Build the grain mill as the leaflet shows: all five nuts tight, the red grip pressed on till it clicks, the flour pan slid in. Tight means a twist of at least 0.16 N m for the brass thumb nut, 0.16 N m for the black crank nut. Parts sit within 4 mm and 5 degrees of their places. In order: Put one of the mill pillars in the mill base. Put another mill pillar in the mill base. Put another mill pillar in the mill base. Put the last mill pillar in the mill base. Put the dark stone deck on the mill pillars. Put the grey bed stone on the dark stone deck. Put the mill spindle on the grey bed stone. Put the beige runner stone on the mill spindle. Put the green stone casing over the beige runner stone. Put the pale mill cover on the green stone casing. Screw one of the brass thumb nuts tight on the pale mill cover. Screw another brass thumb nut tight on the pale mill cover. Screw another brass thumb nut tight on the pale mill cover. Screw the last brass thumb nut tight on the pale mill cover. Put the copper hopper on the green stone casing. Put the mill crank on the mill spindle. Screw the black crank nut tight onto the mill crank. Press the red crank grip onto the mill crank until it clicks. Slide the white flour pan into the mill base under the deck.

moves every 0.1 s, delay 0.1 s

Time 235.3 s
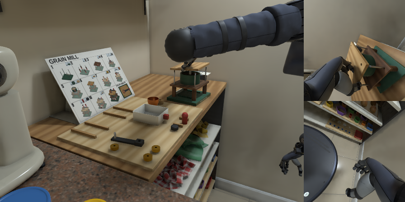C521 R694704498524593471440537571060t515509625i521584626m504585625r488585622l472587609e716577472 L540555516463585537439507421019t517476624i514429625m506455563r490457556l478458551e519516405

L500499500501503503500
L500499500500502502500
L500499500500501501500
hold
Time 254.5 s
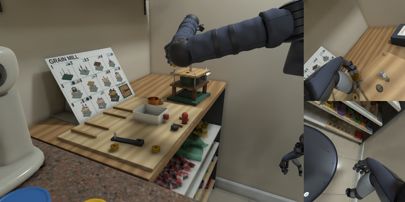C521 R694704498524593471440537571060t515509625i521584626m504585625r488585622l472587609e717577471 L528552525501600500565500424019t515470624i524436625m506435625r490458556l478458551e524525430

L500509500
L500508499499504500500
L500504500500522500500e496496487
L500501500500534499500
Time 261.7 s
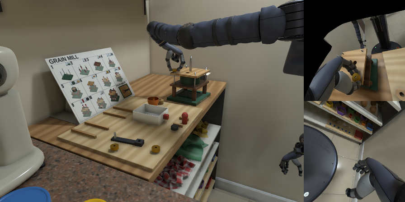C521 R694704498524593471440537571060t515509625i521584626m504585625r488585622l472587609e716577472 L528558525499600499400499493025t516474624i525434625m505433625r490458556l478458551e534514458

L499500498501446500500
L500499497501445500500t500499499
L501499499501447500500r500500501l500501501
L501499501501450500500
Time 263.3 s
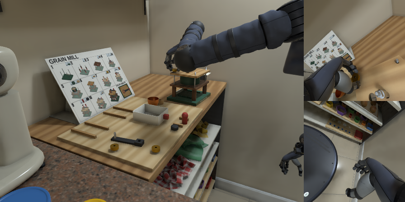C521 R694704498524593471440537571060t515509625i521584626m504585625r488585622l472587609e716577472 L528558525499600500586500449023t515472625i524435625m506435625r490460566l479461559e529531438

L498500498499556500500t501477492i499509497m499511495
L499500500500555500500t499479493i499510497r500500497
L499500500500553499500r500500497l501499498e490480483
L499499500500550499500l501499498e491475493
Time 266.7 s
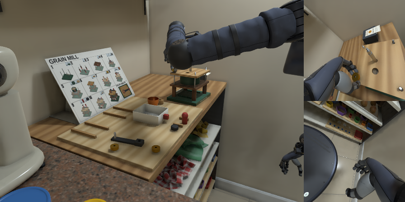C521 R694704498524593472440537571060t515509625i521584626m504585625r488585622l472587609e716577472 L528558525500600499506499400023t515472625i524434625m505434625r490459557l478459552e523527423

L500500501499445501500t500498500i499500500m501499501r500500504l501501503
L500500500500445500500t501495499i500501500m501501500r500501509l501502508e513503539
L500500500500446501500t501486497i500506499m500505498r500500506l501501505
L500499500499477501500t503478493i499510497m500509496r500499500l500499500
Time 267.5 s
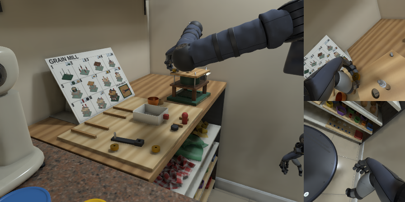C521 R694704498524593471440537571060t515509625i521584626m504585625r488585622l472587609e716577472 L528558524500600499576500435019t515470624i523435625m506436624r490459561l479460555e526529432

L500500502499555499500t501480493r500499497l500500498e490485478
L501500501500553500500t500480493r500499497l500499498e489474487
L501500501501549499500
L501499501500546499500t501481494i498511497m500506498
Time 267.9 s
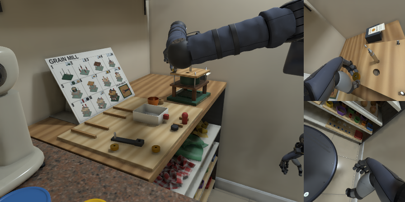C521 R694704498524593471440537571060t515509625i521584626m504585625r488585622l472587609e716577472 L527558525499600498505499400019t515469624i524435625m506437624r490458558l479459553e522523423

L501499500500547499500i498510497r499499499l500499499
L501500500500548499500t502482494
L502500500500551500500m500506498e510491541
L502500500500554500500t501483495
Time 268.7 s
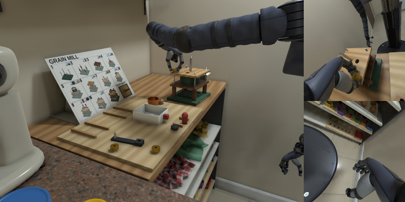C521 R694704498524593471440537571060t515509625i521584626m504585625r488585622l472587609e716577471 L527558525500600500401500489019t514470624i523435625m506436624r490457556l478458551e532515455

L501500498499503501500t500501500i500497500m500497501
L500500498i500496501m500496501
Li500498500m500498500
L500500500500497501500i500501500
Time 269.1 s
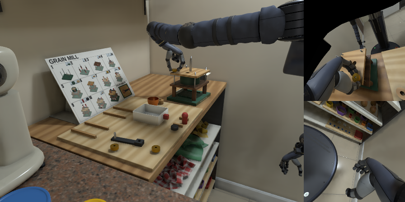C521 R694704498524593472440537571060t515509625i521584626m504585625r488585622l472587609e716577471 L528558525500600500400500501025t514474625i523433625m506434625r490457556l478458551e535513459

L499501500500479501500i500501500
L499501499500457500500t501498499e473516451
L499499497500447500500
L500499497501445500500t501498499
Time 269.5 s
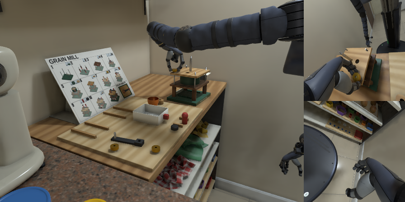C521 R694704498524593471440537571060t515509625i521584626m504585625r488585622l472587609e716577472 L528559525499600499402499480025t514474625i523433625m506434624r490457556l478458551e529517449

L500499500501446500500
L501499501501449500500t500501500m500501500
L501500501501452500500
L500500500501455500500
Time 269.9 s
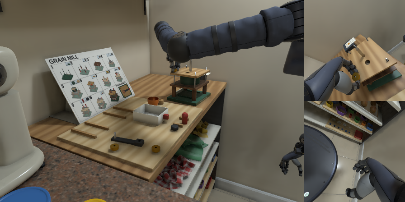C521 R694704498524593471440537571060t515509625i521584626m504585625r488585622l472587609e716577472 L528558525499600498454498411024t515472624i523433625m506433624r490457556l478458551e522521428

L500500500501455500500e502514491
L501500500501452501500e508525503
L501500500500448501500
L500499501500446500500
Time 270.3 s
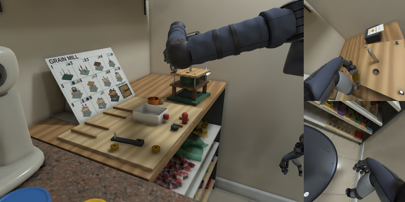C521 R694704498524593471440537571060t515509625i521584626m504585625r488585622l472587609e716577471 L528559524500600499522499402025t515473624i523433625m506433625r490457556l478458551e523526423

L500500501500445500500t500498501m501499501r501502510l501503509
L500500500500444501500t500497501
L500500500499452501500t500500501
L500500501499490501500t501496499i500503499m500503499r500500502l500500502
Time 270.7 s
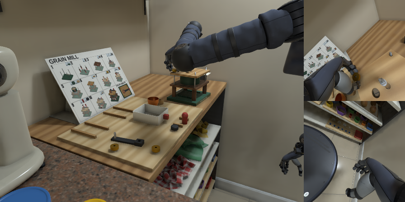C521 R694704498524593472440537571060t515509625i521584626m504585625r488585622l472587609e716577472 L528558525500600500586500449025t515473625i523433625m506433625r490460564l479461558e528530436

L500500500499531500500t502488496i499507498m499507497r499500498l500500498
L499500497499551500500t502478493i499513497m499512496r499500497e483492461
L498500497499556500500t501478492r500500497l501500497
L498499498499555500500t499480493m500510496r500500497l501499497
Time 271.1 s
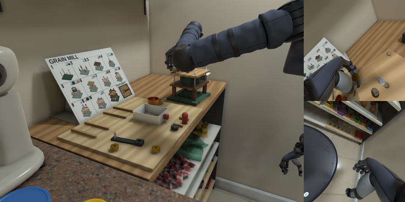C521 R694704498524593471440537571060t515509625i521584626m504585625r488585622l472587609e716577472 L528559525500600499571500430019t517469624i523437625m506435624r490459564l479461558e526529431

L498500499500554499500t498481493r500500497e490482479
L498500500500551499500t497482494m500510496r500500497l500500498e491476489
L498499499501548499500t498483494i498508497m500509497r500500497l500500498
L498499500500547499500t497484494m500508497l500500498
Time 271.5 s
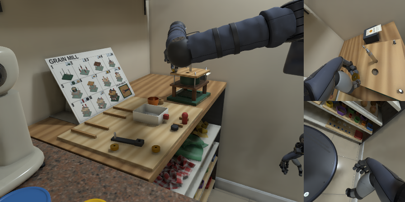C521 R694704498524593471440537571060t515509625i521584626m504585625r488585622l472587609e716577472 L528559525499600498500498400018t517469624i524438625m506435625r490460561l479460555e522522423

L498499500500548499500t498485495i499507498r500499497l500499498
L498499501500550499500t497485495m500508497l500499498
L498499501500553499500l500499498e512489546
L499499501500555499500r500499499
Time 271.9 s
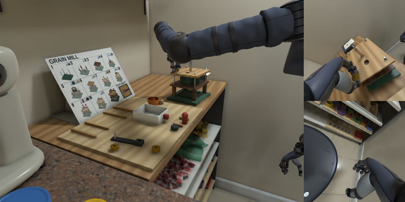C521 R694704498524593472440537571060t515509625i521584626m504585625r488585622l472587609e716577472 L528559524499600499435498424018t517469624i524437625m506435625r490459557l478459552e524521433

L499499501500556499500l500499499
L500499501500549499500
L501499501500529499500t498486496r499499499
L501498501
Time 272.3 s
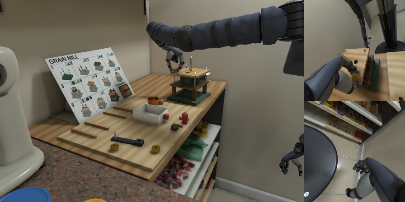C521 R694704498524593471440537571060t515509625i521584626m504585625r488585622l472587609e716577472 L528559524499600499400499491018t516469624i524438625m507435625r490458556l478458551e533514455

hold
hold
Lt499491498i499504499m500505499
L501499501t500498500i500501500m500501500
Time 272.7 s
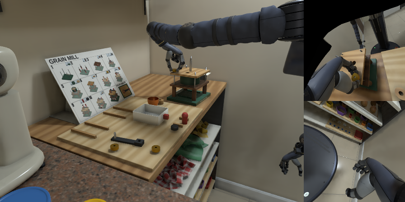C521 R694704498524593472440537571060t515509625i521584626m504585625r488585622l472587609e716577472 L528558524500600499400500500018t515470624i524438625m507435625r489457556l478458551e535513458

Lt500501500i500499500m500499500
Lt500502500i500497500m500498500
L500500501m500497500
hold
Lm500500499
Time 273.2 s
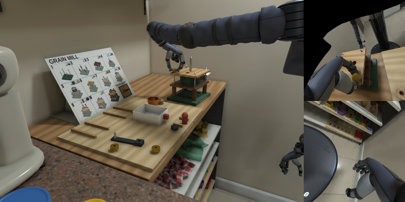C521 R694704498524593471440537571060t515509625i521584626m504585625r488585622l472587609e716577472 L528558525500600499400500500024t516473625i524435625m507432625r489457556l478458551e535513459

hold
L500500500500494500500t500500499m500501500
L500500500500473501500
L500500500500454501500e473519446
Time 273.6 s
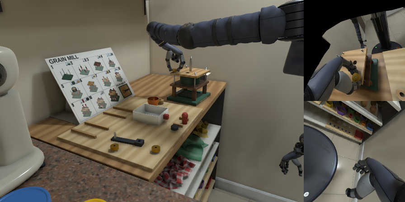C521 R694704498524593471440537571060t515509625i521584626m504585625r488585622l472587609e716577472 L528558525500600499400500497025t516473624i524435625m507433625r489457556l478458551e534514458

L499499498501446500500
L500499498501445499500e480512443
L501499499501447500500
L501500501501450500500
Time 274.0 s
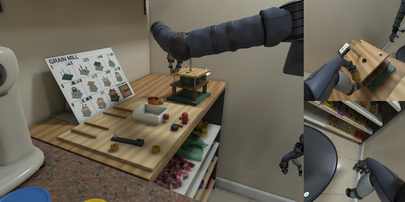C521 R694704498524593472440537571060t515509625i521584626m504585625r488585622l472587609e716577471 L528558524499600498436498423025t516473624i524434625m507432625r489457556l478458551e524520435

L500500501502453500500
L500500500501455500500e498504483
L501500499501455500500e504518495
L500500500501451500500e508523506
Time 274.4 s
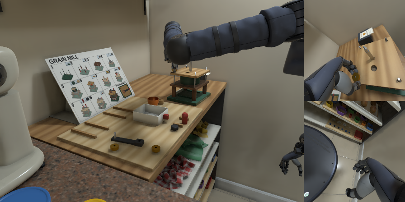C521 R694704498524593471440537571060t515509625i521584626m504585625r488585622l472587609e716577472 L528558525500600499500499400025t516473624i524434625m507433625r489457556l478458551e521521423

L500500501500447500500
L499500501500445501500
L500500500500445501500t499497501i499500500m499505500r501502510l501503509
L500500500500445501500
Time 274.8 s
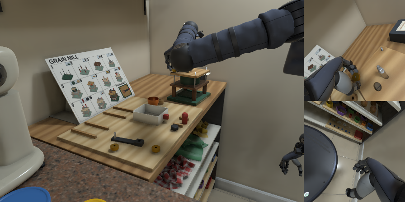C521 R694704498524593471440537571060t515509625i521584626m504585625r488585622l472587609e716577472 L528559525500600500571500429025t516473624i524434625m507433625r490458556l478458551e525529429

L500499500499461501500m500501500
L500499501499504500500t501498499i500502499m500501499e498496499
L500500500499540500500t502489497i500506499m500505498r500500499l500500499e486492470
L499500498499553500500t503481494i499510498m500510496r500500497l501500497
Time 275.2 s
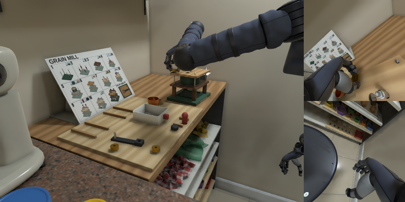C521 R694704498524593471440537571060t515509625i521584626m504585625r488585622l472587609e716577472 L528558525500600500586500449023t515473624i523435625m506435625r490459566l479461560e528530438

L499500498499555500500t501478493i499510498m500511496
L500500500500555499500i498511497m499512495r500500497l501499497
L500500500500553499500t498481493r499500497e489478481
L500500499501549499500t498482494i499510497m499511496l500500498e491475493
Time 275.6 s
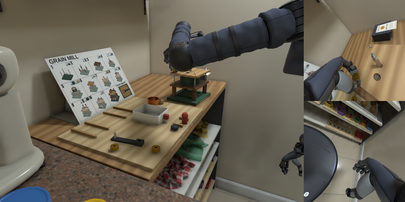C521 R694704498524593471440537571060t515509625i521584626m504585625r488585622l472587609e716577472 L528559525499600498522499402018t518470624i523437625m506436625r491460562l479460556e523527425

L499500499501546499500t498483494i499508497r500500497l500500498
L499500500500546499500t498484495m501510497l500500498
L499500500500547499500t497485495r500499497l500499498
L499500500500550499500i499507498m500509497l500499498
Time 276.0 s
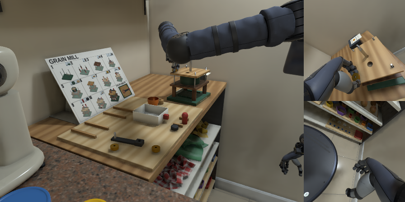C521 R694704498524593471440537571060t515509625i521584626m504585625r488585622l472587609e716577472 L528559525499600499463499407018t517470624i524437625m505436625r490460559l479460554e522521426

L500500500500553499500t497486496l500499498
L500500500500555499500r500499498
L500500501499556500500l500499499
L500499501499546500500t499492498i499504499m500505498r500499500
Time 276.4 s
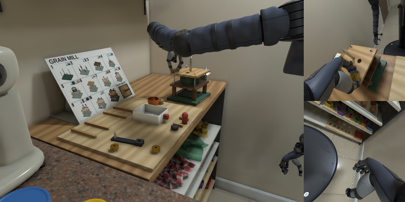C521 R694704498524593472440537571060t515509625i521584626m504585625r488585622l472587609e716577472 L528559525500600500408500460019t516470624i524437625m505436625r490459557l478459552e528519445

L501499500499524500500t500499500i500501500m500501500r500501501l500500501
L501500500t500501500i500498500m500498500
Lt499502500i500497500m500497500
Lm500497500
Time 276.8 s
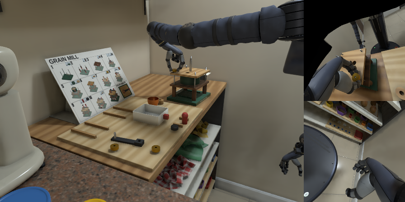C521 R694704498524593471440537571060t515509625i521584626m504585625r488585622l472587609e716577472 L528558525500600499400500501022t517472625i524436625m505434626r490459557l478459552e535514458

hold
hold
hold
L499500499500490500500t500500499e491501487
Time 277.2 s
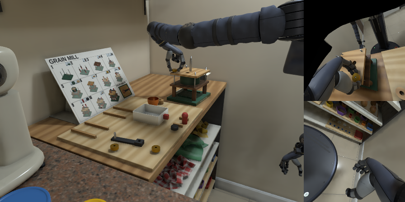C521 R694704498524593471440537571060t515509625i521584626m504585625r488585622l472587609e716577472 L528559525499600499400499501025t516473624i524434625m505432626r490459557l478459552e535513459

L499500500500468500500
L500500499501451500500
L500499498501445500500r500500501l500501501
L500499498501446500500e481509446
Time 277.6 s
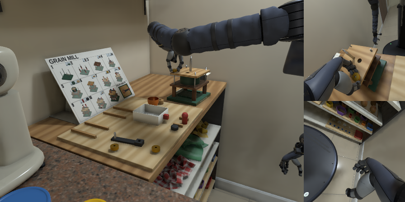C521 R694704498524593471440537571060t515509625i521584626m504585625r488585622l472587609e716577471 L528559525499600499413498451026t516474624i524434625m505432626r490459557l478459552e528518446

L501499500501448500500
L501499501501451500500l501500500
L500500501502454500500
L500500500502455500500e499508485
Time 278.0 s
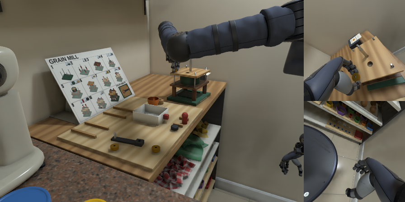C521 R694704498524593471440537571060t515509625i521584626m504585625r488585622l472587609e716577472 L528558525499600498462498407026t516473624i524433625m505432626r490459558l478460553e522520426

L501500500501453500500r500500501e507526498
L501500500500450500500e511530509
L500500501500447500500
L499500501500445500500
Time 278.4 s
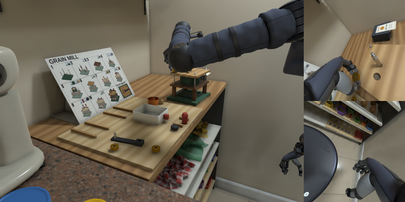C521 R694704498524593471440537571060t515509625i521584626m504585625r488585622l472587609e716577472 L528558525500600499540499409026t516473624i524433625m505432626r490459559l479460553e524528424

L500500500500445501500t499498501i500499500m501505500r500500507l500501507
L500500500499444501500t499499500i500501500m501502499l500501506
L501500500499469500500t500491498i499505499m500506498r500500503l500501503
L501500501499513500500t501482495i499510498m500508497r500500497l500499498e495496492
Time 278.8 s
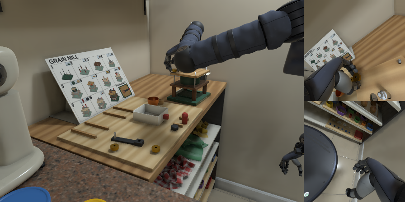C521 R694704498524593471440537571060t515509625i521584626m504585625r488585622l472587609e716577472 L528558525500600500593500464024t515473624i524433625m506435625r490460565l479461559e529532439

L499501499499544500500m500508497r500500497l501499497
L499500498499554500500t501486496i500506498m500506497r500500497
L500500499499555500500t501484495i499507498m500506497r500500497l501499498
L500501500500554499500t500483495i498509497m500508497l500500498e490488475
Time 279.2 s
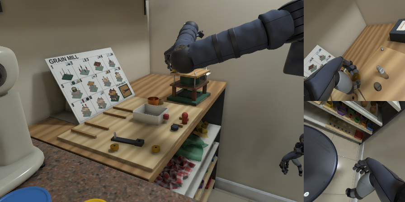C521 R694704498524593472440537571060t515509625i521584626m504585625r488585622l472587609e716577471 L528558525499600499555499417020t517470624i524435625m506436624r491459562l479460556e526530430

L500500500500553499500t499482494i498510497r499500497l500500498e489476484
L500500499500550499500m500508497r499499497l500500498e492476495
L499500500500547499500l500499498
L500500500500547499500
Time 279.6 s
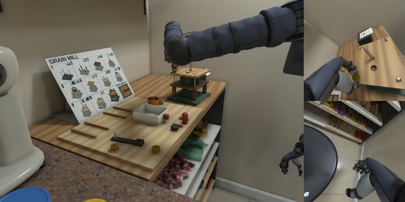C521 R694704498524593471440537571060t515509625i521584626m504585625r488585622l472587609e716577472 L528558525499600499491498400019t516470623i524435625m506436625r490459558l479459553e522522423

L500500500500548499500
L500500500500551499500r500499499l500499499
L500500500500554499500
L500500500499555499500
